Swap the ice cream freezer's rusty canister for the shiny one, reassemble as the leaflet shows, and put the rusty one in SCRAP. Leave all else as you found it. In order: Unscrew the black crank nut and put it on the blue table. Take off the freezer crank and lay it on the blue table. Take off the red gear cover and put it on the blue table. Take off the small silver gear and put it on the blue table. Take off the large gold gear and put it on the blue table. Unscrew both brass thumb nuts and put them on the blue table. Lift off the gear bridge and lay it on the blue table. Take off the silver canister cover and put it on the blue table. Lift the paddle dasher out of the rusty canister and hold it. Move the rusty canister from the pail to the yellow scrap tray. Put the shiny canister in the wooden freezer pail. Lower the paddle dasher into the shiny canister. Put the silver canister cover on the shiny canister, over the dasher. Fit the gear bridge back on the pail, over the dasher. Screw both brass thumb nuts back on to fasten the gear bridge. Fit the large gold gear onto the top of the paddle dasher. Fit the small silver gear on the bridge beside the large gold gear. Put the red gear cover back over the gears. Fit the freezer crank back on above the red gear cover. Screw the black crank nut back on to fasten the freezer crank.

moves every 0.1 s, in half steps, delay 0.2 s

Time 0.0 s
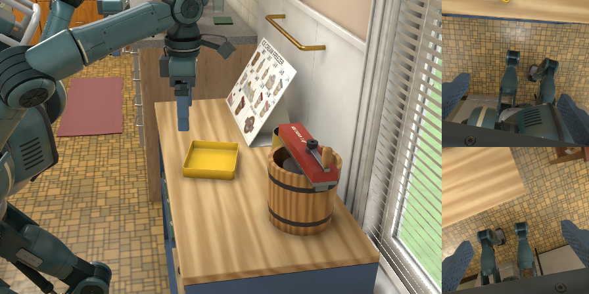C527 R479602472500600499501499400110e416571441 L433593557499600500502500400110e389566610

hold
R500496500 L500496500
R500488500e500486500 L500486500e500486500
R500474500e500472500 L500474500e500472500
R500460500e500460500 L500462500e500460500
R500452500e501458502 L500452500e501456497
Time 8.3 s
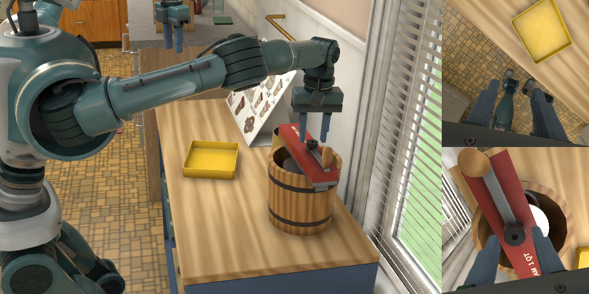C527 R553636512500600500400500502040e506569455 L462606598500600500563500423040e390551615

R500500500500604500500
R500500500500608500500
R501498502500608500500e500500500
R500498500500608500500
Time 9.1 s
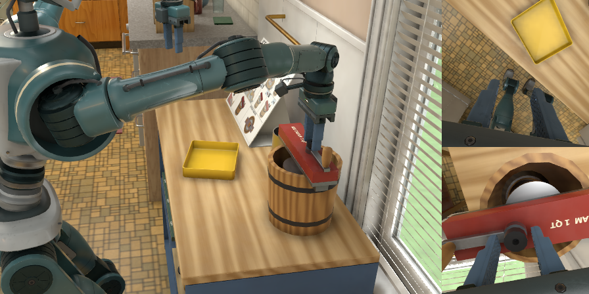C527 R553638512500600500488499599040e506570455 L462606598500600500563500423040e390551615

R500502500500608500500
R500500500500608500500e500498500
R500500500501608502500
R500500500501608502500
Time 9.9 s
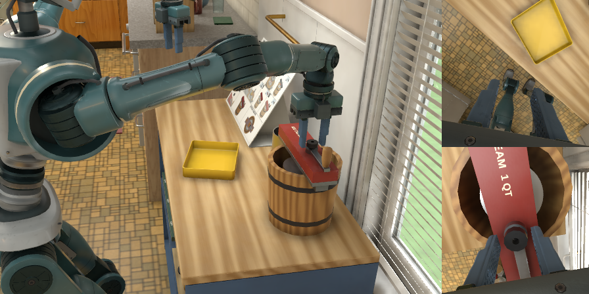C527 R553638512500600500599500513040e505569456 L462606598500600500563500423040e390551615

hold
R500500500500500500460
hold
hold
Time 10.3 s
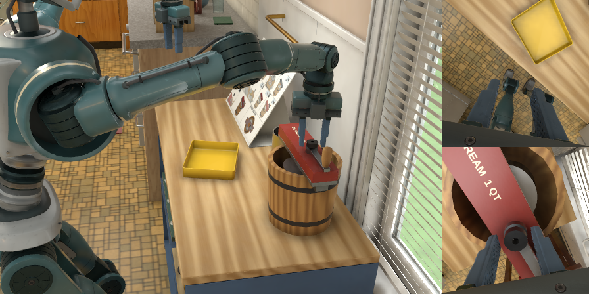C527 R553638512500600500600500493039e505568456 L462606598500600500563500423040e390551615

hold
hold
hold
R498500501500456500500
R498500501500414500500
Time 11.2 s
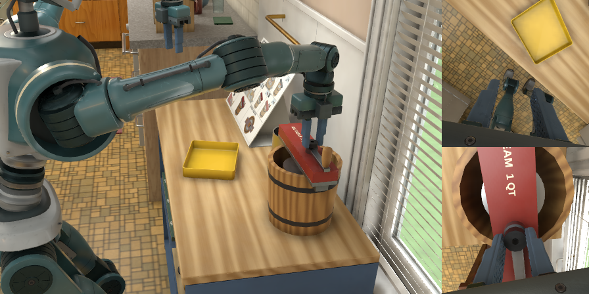C527 R553638512500600500591500541026e506570455 L462606598500600500563500423040e390551615

R498500501502394499500
R498500501502392499500
R498500501502392499500
R498500501502394499500
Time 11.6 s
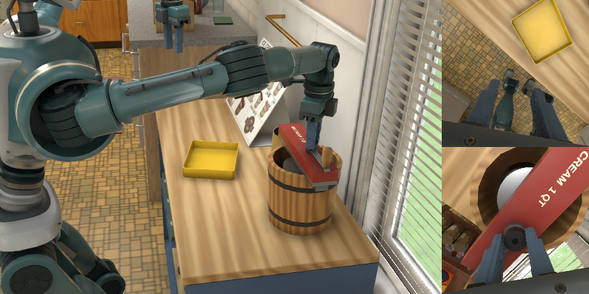C527 R553638512500600500537501593026e507572454 L462606598500600500563500423040e390551615

R498500501502394499500
R498500501502392499500e500504493
R497500499502394499500
R497500499502394499500
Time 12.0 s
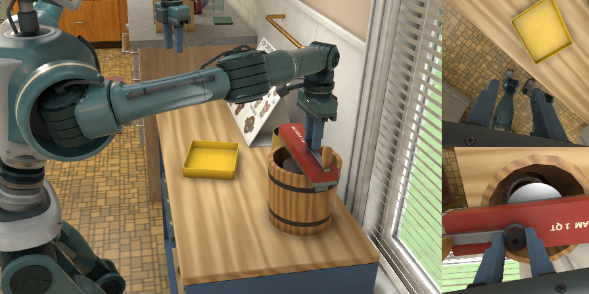C527 R553638512500600499461501592026e507575454 L462606598500600500563500423040e390551615

R497500499500392500500
R497500499500392500500
R497500499500394500500
R499500498500392500500e500500500
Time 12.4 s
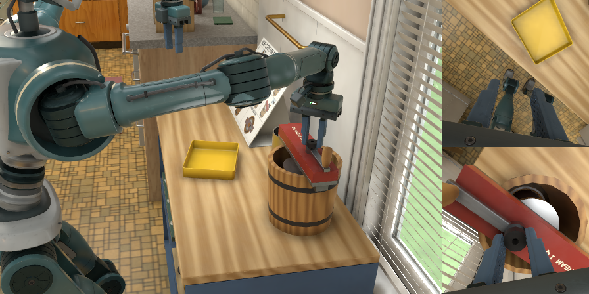C527 R553638512500600500407500538026e507576453 L463606598500600500563500423040e390551615

R499500498500392500500
R499500498500394500500
R500500500500394500500
R500500500502394499500
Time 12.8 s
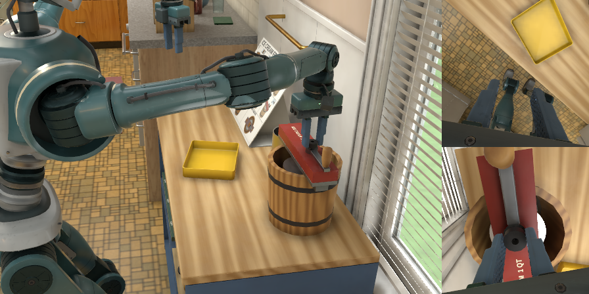C527 R553638512500600500407500462026e508577453 L462606598500600500563500423040e390551615

R500500500502392499500
R500500500502392499500
R500500500502394499500
R500500500502394499500
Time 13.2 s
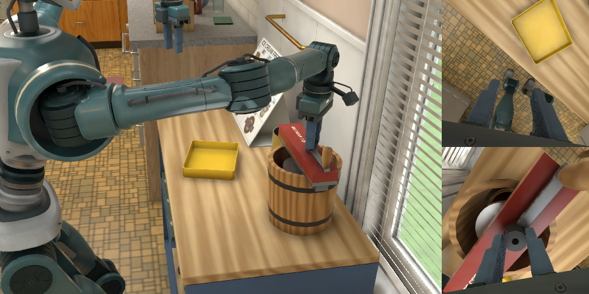C527 R553638512500600500460499408026e508579452 L462606598500600500563500423040e390551615

R500500500502392499500
R500500500502400499500e501500497
R500500500502436499500
hold
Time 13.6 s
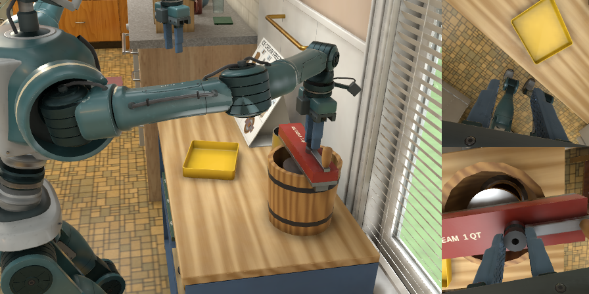C527 R553638512500600499536500407026e508580452 L462606598500600500563500423040e390551615

hold
hold
R500500500500500500511
hold
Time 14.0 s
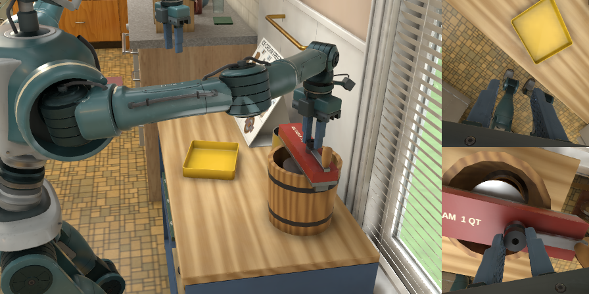C527 R553638512500600500560500420026e508580452 L462606598500600500563500423040e390551615

hold
hold
R500500500503526501500
R500500500501570502500
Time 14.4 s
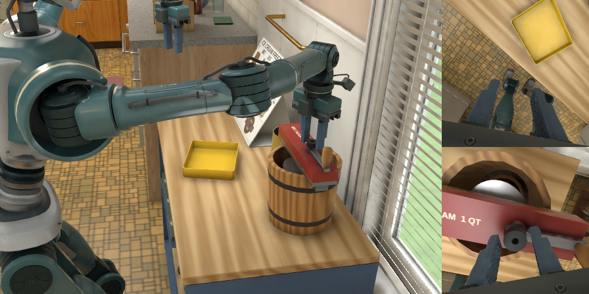C527 R553638512500600499560499420037e508580452 L462606598500600500563500423040e390551615

R500500500500604500500
R498500501498618501500
R500498500500618500500
R500498500500618500500e498488501
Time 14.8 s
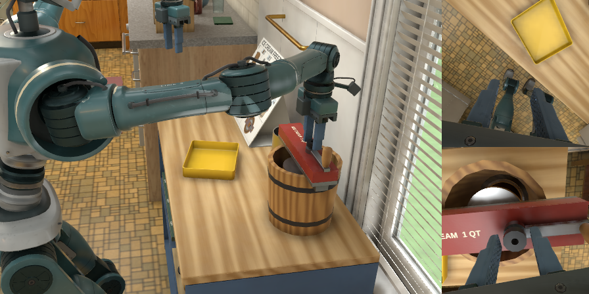C527 R553638512500600500521500402037e508580452 L462606598500600500563500423040e390551615

R500500500500618500500
R500500500501618502500
R500502500501618502500
R500500500500618500500
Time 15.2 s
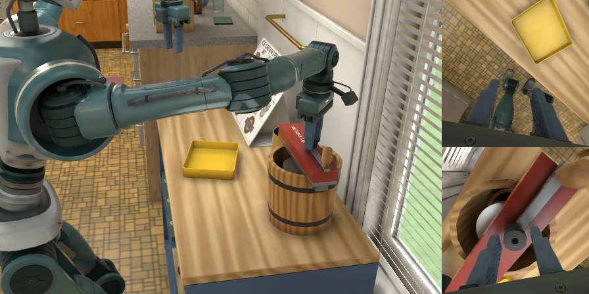C527 R553638512500600500440500420037e508578452 L462606598500600500563500423040e390551615

R500500500498618501500e496488505
R500500500500618500500
R500500500500618500500
R500500500501618502500
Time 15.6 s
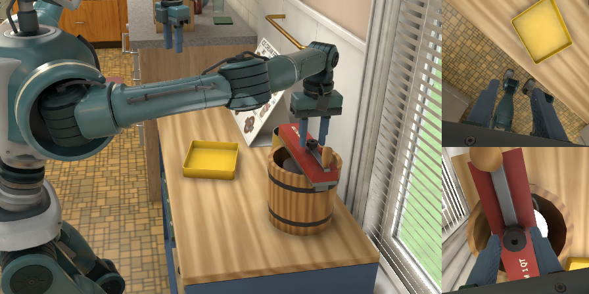C527 R553638512500600500400500493037e508577453 L462606598500600500563500423040e390551615

R500498500501618502500
R500498500500618500500
R500500500498618501500e497488506
R500502500498618501500
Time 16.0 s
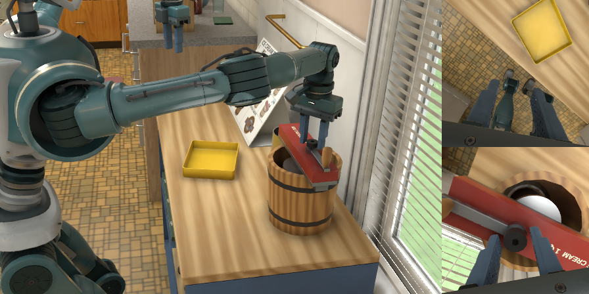C527 R553638512500600500429500571037e507575453 L462606598500600500563500423040e390551615

R501500502500618500500
R500500500500618500500
R500500500501618502500
R500500500501618502500e496486505
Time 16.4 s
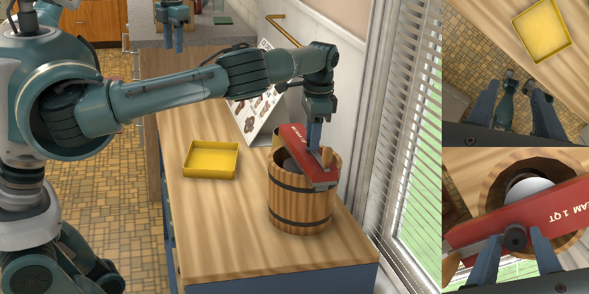C527 R553638512500600500507500600037e507573454 L462606598500600500563500423040e390551615

R500500500500592500463
R500498500500546500500
hold
hold
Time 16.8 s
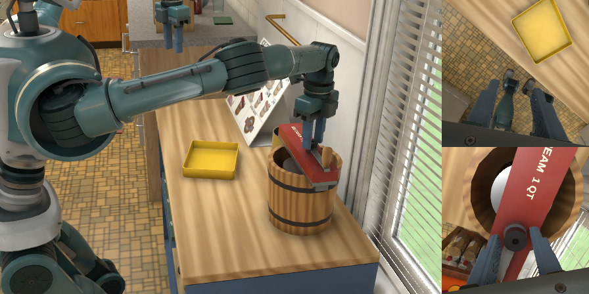C527 R553638512500600500576500565032e506571455 L462606598500600500563500423040e390551615

hold
hold
R500500500500474500500
R500500500500430500500
R500500500500396500500
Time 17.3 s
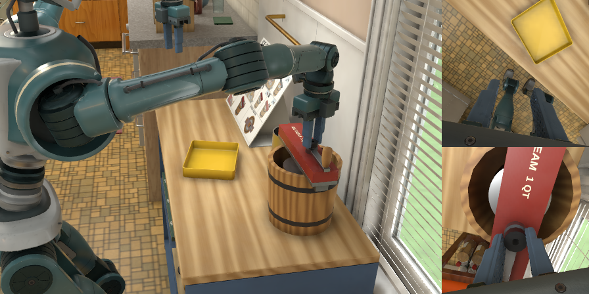C527 R553638512500600500579500561026e506571455 L462606598500600500563500423040e390551615

R502500499499384498500
R502500499499382498500
R502500499502382499500
R500500500502382499500
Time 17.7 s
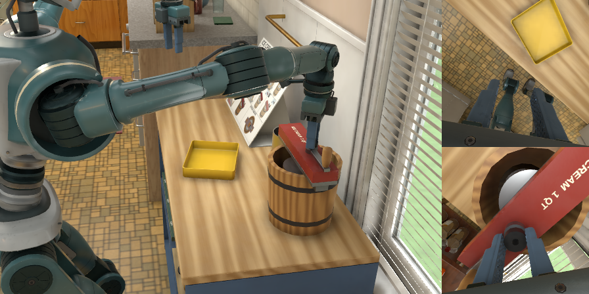C527 R553638512500600500527500596026e507573454 L462606598500600500563500423040e390551615

R500500500501380497500e501500497
R500500500502382499500
R500500500502382499500
R500500500502382499500
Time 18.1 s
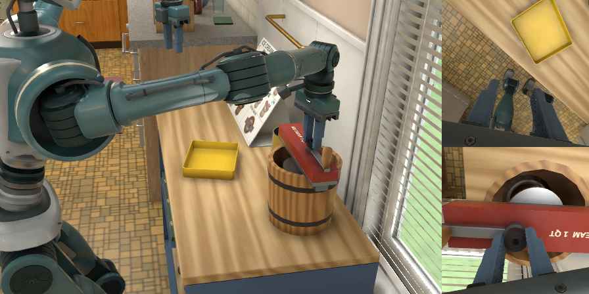C527 R553638512500600500445500584026e507575453 L462606598500600500563500423040e390551615

R500500500502382499500
R500500500502380499500
R498500501502382499500
R498500501501382497500
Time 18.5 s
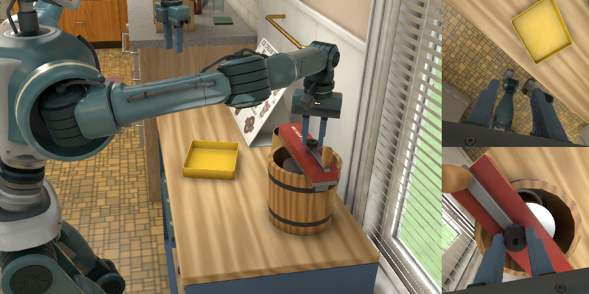C527 R553637512500600500401500513026e508576453 L462606598500600500563500423040e390551615

R498500501502382499500
R498500501502380499500e502504499
R498500501502382499500
R498500501502382499500
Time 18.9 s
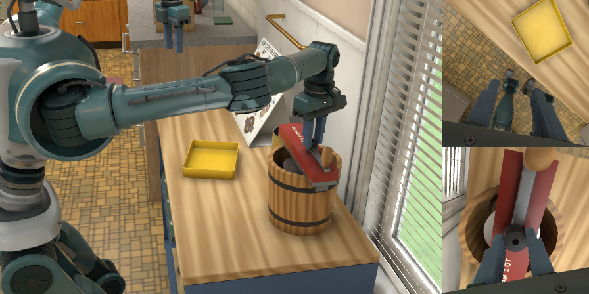C527 R553637512500600500425500433026e508579452 L463606598500600500563500423040e390551615

R498500501502382499500
R497500499502382499500
R497500499502382499500
R497500499500406500500e499498498
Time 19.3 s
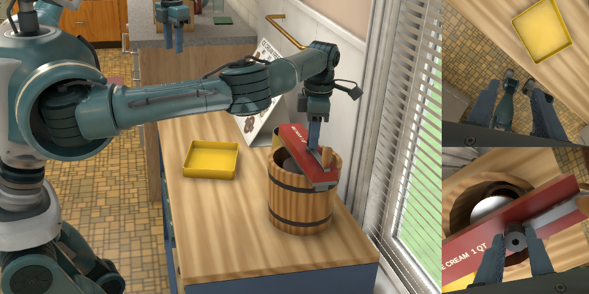C527 R553637512500600500501500400026e508580452 L462606598500600500563500423040e390551615

R497500499500454500500
R497500499500488500500
hold
hold
